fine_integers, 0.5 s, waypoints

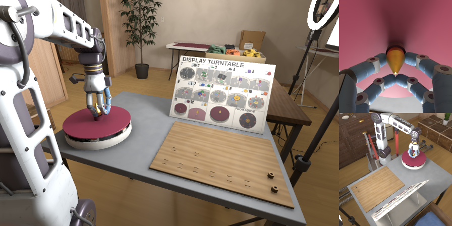R 591 217 853, 2 -3 -100, 84 54 0, 22, tips 18 -19 147, 18 20 147, -18 6 143, -18 -6 143. Base. Camera 246 -306 1168, 75 47 -48, 55 -83 5
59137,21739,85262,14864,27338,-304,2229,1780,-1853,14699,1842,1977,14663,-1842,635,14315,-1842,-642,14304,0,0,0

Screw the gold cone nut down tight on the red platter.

57098,21841,85251,27779,14353,-498,798,1798,-758,14307,1842,483,14160,-1842,232,14156,-1842,-229,14147,15,-62,2
